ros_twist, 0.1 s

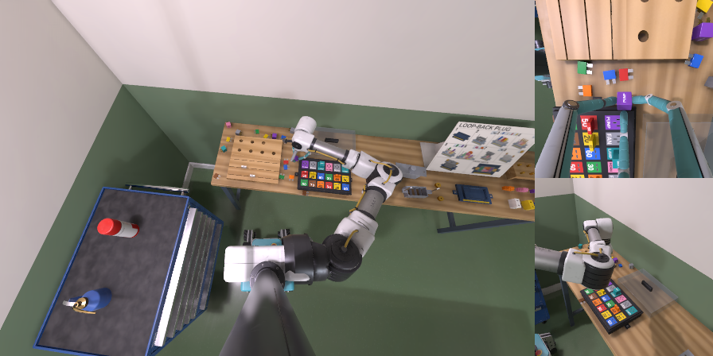R 550 -180 65, 0 0 -100, 79 -62 -1, 27, tips 0 -20 199, 19 12 200, -14 8 198. Base. Camera 37 -10 1084, 36 0 -93, -1 -100 0

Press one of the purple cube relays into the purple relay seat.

twist: {linear: {x: -0.007, y: -0.043, z: -0.035}, angular: {x: 0.00, y: 0.00, z: 0.00}}
gripper: {position: 0.013}
thumb: {thumb_x: 0.000, thumb_y: 0.000, thumb_z: 0.000}
index: {index_x: 0.012, index_y: 0.011, index_z: 0.003}
middle: {middle_x: 0.000, middle_y: 0.000, middle_z: 0.000}
cmd_vel: {linear: {x: 0.000, y: 0.000}, angular: {z: 0.00}}
